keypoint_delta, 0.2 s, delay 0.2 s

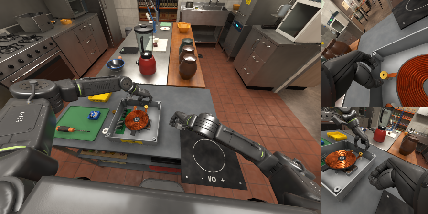R 58 473 265, -44 90 -2, -6 -1 100, 0, tips 13 36 102, 20 42 105, 4 41 105, -8 35 51, -18 34 46. L -96 525 451, -3 100 -1, -93 -3 -35, 36, tips 13 -15 104, 20 -64 105, 5 -64 106, -8 -34 56, -18 -32 50. Base. Head 6 51. Camera 625, 0 78 62, 100 0 0

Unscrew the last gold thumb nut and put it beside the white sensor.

R500500500t501501499i500498499m500500499r500500500l500500500 L499521498499502535513500469t500500500i500499500m500500500r500500500l500500499 B500500500
